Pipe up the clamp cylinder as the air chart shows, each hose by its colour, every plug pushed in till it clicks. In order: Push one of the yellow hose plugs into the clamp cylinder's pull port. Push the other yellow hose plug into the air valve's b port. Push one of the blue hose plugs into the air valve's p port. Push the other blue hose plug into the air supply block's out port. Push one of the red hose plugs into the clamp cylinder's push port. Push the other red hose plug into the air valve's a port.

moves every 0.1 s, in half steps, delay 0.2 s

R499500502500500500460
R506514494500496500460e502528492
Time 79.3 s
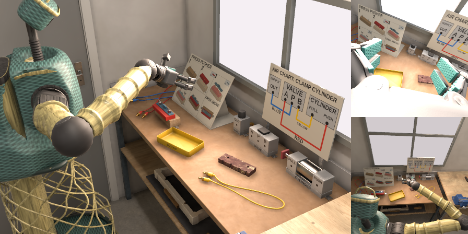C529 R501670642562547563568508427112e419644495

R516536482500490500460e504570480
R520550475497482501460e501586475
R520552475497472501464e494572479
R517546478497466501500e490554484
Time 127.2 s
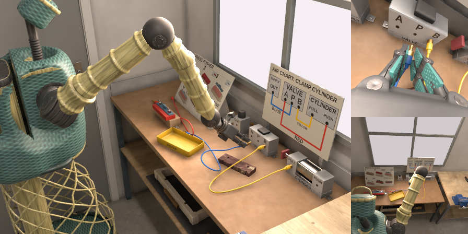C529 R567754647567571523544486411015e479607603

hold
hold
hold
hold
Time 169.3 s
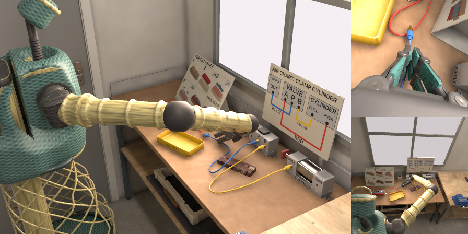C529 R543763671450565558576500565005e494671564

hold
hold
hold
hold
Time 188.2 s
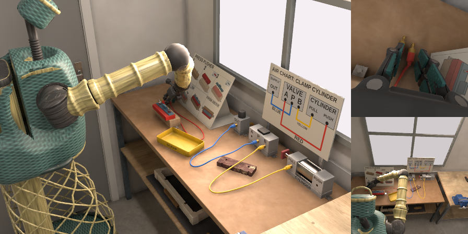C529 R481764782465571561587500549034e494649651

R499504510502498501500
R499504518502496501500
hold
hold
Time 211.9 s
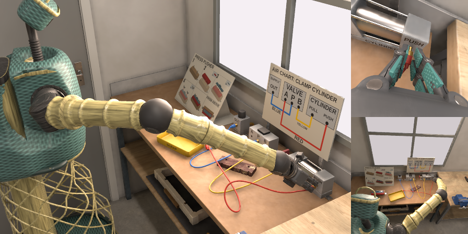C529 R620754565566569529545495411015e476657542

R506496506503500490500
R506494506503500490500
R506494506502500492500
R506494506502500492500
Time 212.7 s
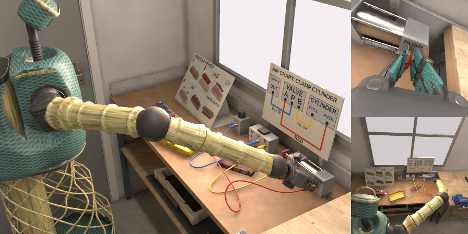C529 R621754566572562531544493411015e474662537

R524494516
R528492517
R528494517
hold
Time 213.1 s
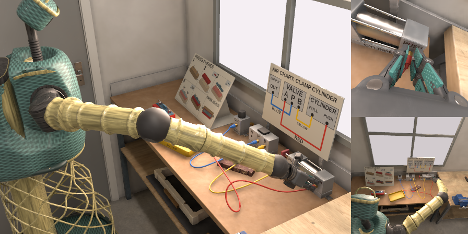C529 R622753566571563532545494411015e474663538

hold
hold
R514496510500500494500
R506498508
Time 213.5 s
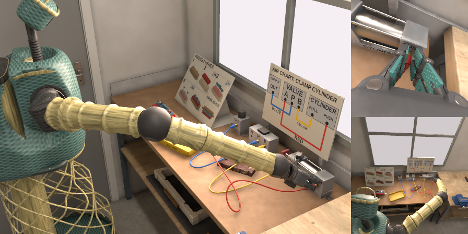C529 R623753566571563532545494411015e475663539

R501500504499500496500
R495500503501500498500
R495500503
R496500501
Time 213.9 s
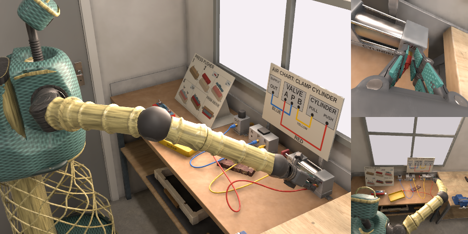C529 R623754566572562530544493411015e475662538

R496500501
hold
R494500500499500502519
hold
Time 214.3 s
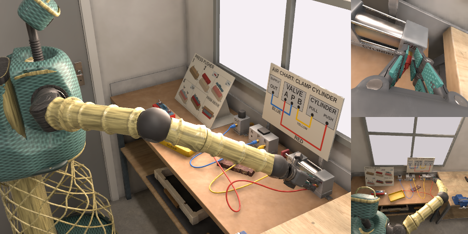C529 R623754566573561531544493410015e474663537

hold
R499496502
R499494504
R489474501
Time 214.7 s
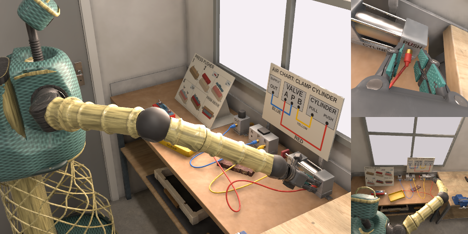C529 R622754565572562531544493410034e474662537

R474448496500498500500
R456424495500494500500
R443416503499490502500e449430461
R432424523499482504500e446440458
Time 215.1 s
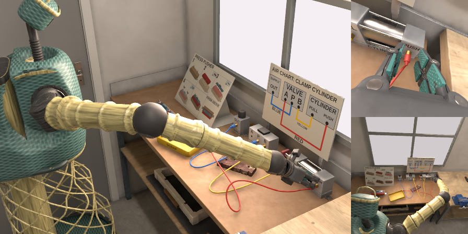C529 R618746565572562531545493411035e471657535

R424438543501474504500e447452461
R422458564501470504500e454468465
R422474576501468504500e465482470
R423486585499466504500
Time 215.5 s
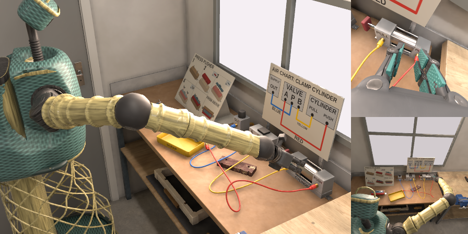C529 R603731571566563541558493419035e460643526

R425494586499464504500
R427496588501464504500
R428498591501466504500
R431500594499466504500e502502501
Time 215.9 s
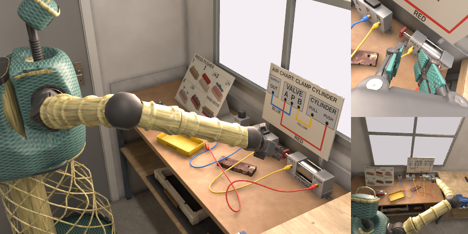C529 R586729589552565556576494435035e453640521

R431498596499464504500e507504504
R431500594499466504500e508502507
R433502594499466504500e513502512
R433502594499466504500
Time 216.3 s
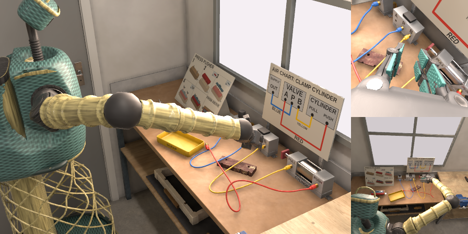C529 R571728608535566566590496456035e453639521

R433504594499466504500
R433504594499466504500
R435502595499466502500e528500532
R436504593497466501500e531502535
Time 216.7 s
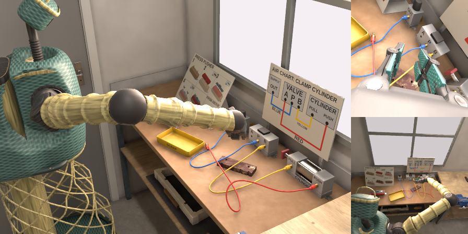C529 R556729628517568572598497479035e456638525

R434504593497466503500e532500539
R434506593497466503500
R436510591497466501500
R437512589499468502500
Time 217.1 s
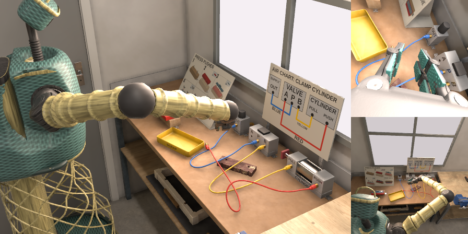C529 R542730648497569572600498505035e462637532

R437518587499472502500e538504554
R441522582497478501500e535506550
R448524574498486499500
R460524557500492500500
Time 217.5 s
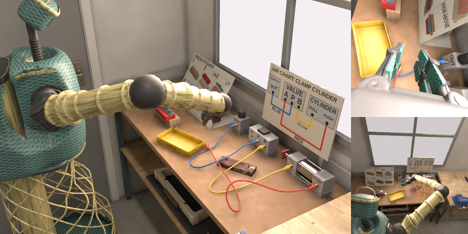C529 R527734668481571568596500528035e470637545

R474518538
R486510519
hold
hold
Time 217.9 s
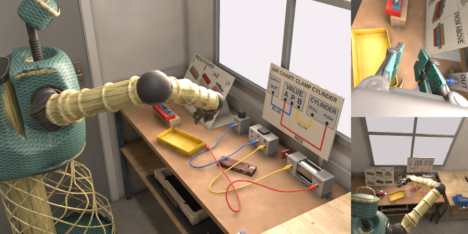C529 R520738679477571567595500533035e475637553

R500498500
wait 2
R500500500
R500502500
hold
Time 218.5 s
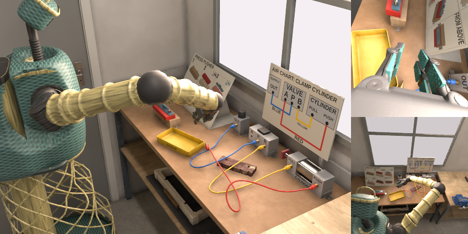C529 R519738679477571567595500533035e475637553

hold
hold
R504508480500500500491
R508516461502502501500
R512520447508512502500
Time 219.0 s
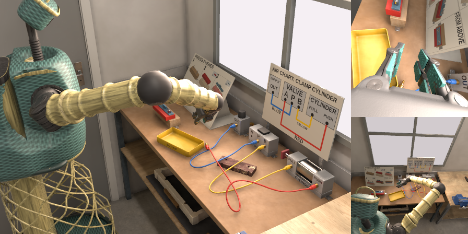C529 R520739679477571567595500533035e476637553

R513522443511520504500
R511522443514526502500e467548419
R511522445516528503500e463554417
R510524449516524503500e464554426
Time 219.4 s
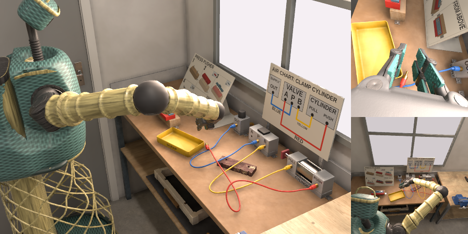C529 R522743668482567572597500525026e472643543

R512524455512520502500e470550441
R509522465506512500500
R504518472503506499500
R503510484
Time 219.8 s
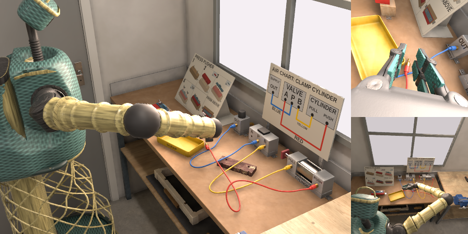C529 R525748657495558581600500506026e465655527

hold
hold
R499500504
hold
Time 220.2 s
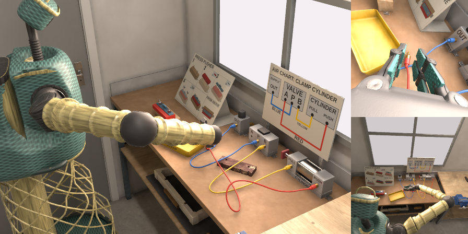C529 R526751653497557582600500504026e463658524

hold
R506516506500498500500
R512534510500496500500
R511542512
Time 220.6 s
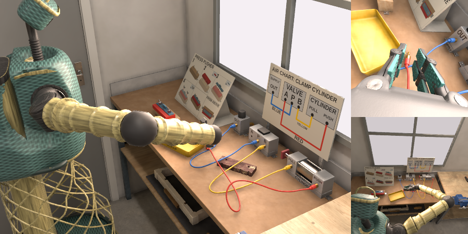C529 R526751653497558582600500504026e463657524

R507538511500498500500
R502530507
R501522504
R499514502500500500500
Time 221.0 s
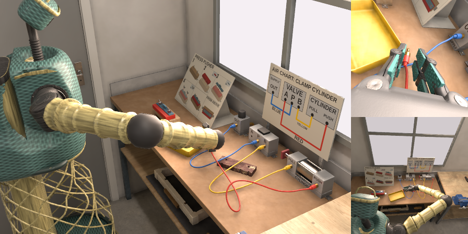C529 R528759655495557582600500506026e467663528

hold
hold
hold
R499498502500500500475
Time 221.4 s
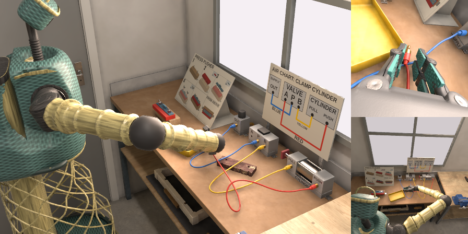C529 R528763656495557582600500506025e468665528

R500496500
hold
hold
hold
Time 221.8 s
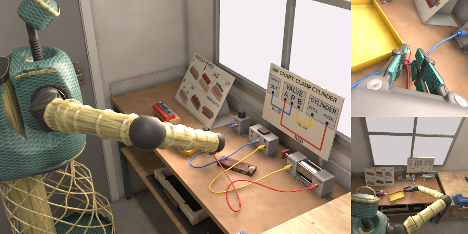C529 R528762656495557582600500506012e468665528

hold
hold
R505480497
R514462496500502500500
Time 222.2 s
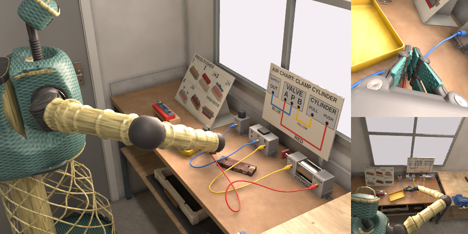C529 R528762655495557582600500506004e468665528

R523462493500510500500e488482490
R528474490500520500500e487490488
R532486485500528500500
R532494485500532500500
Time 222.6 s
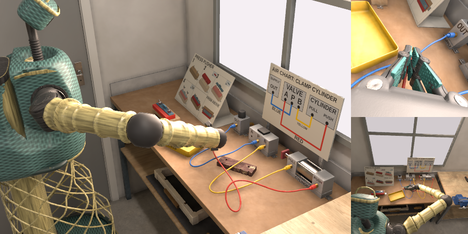C529 R532756654499557582600500501004e467661527

R529500488500532500500
R524506489500530500500
R520518489498520499500
R518526491
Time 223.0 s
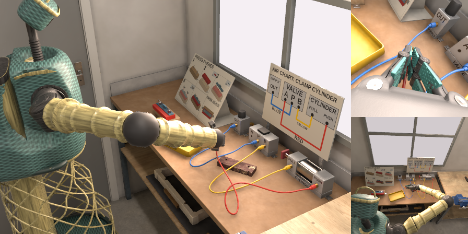C529 R539755651518557580598501478004e464659525

R514528496501502498500
R507526498
R501516498
hold
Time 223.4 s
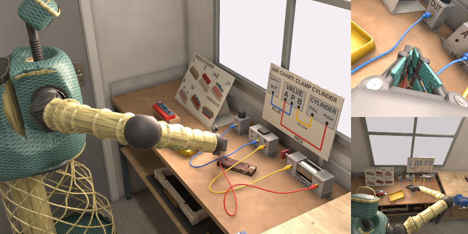C529 R543761649523557579596500472004e465662525

hold
hold
R499500502500500500528
hold
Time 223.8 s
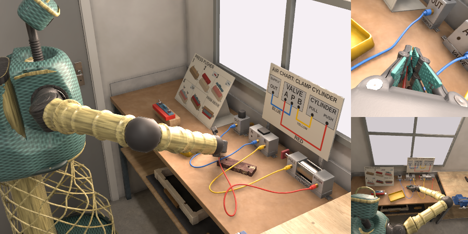C529 R543762649523557579596500472004e465664525

hold
R500498500
hold
hold
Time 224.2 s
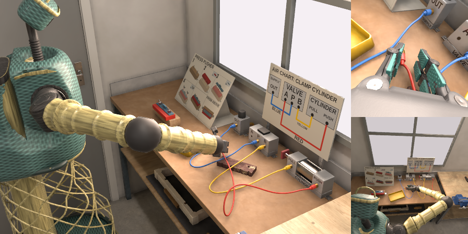C529 R543762649523557579596500472034e465664525

hold
hold
hold
R500500506491494501500
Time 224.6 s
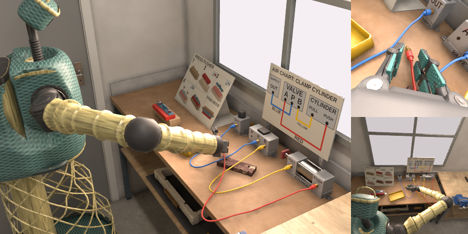C529 R543762649523557579596500472034e465664525

R501498509484488504500
R505496516478482504500
R506498514474478504500
R507496513472478504500e532428585
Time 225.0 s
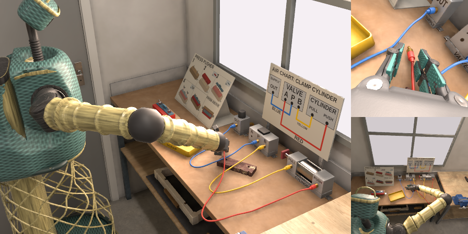C529 R543762650518563576597499478034e468658530

R506496514472478504500
R504498514476480503500
R504498514480484502500
R501500509487490502500
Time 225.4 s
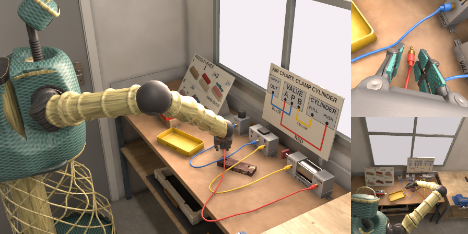C529 R545762653504577563600499495034e475644548

R503498505491494501500
hold
hold
hold
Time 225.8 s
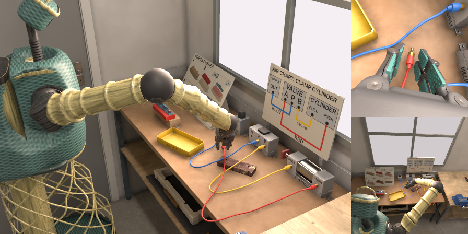C529 R545762655499583556600500502034e478638558

hold
R499500502500500500466
hold
hold
hold
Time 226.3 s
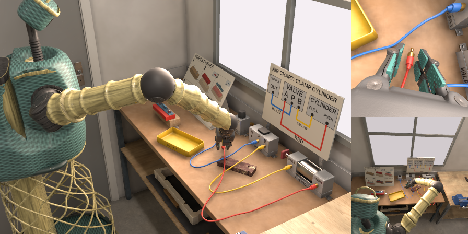C529 R545762655499583556600500502028e478637559

hold
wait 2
R498498499
hold
hold
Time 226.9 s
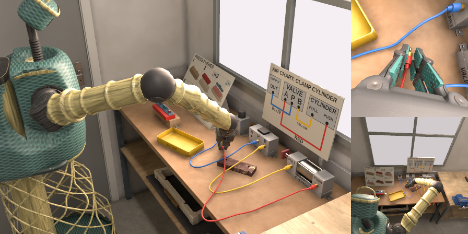C529 R545762655499583556600500502015e478637559

hold
R504486501503506499500
R508474502504512499500
R506474502506522500500
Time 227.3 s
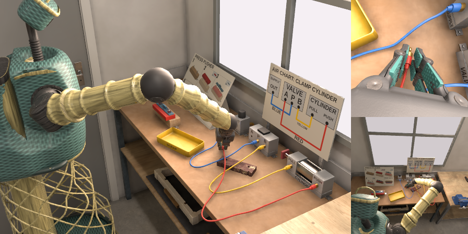C529 R545761655499583556600500501015e478637559

R508480502511530499500
R510484503511534497500
R508486500511534497500
R511486499512534495500
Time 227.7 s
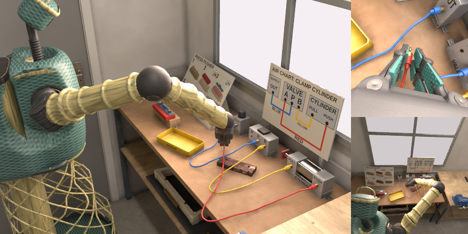C529 R547756655510579561599500483015e475634556

R513488500512534495500
R513492500512534495500
R515494500511536493500
R516494501511536493500
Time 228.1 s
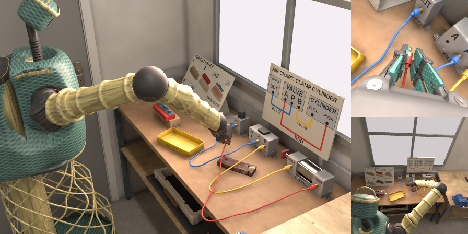C529 R550754655529573562591500458015e473633552

R516496501511534493500
R516498501509534490500
R516500501507534490500e509506511
R516500503507534490500e513506519
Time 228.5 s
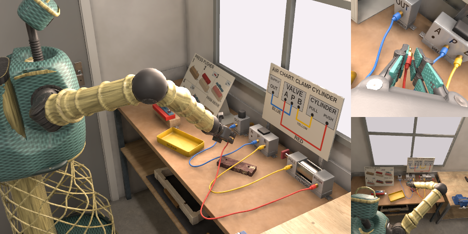C529 R553753655548566558576500435015e472634550

R515500507507534490500
R513500506507534490500
R513502504505530491500
R517504507504520493500
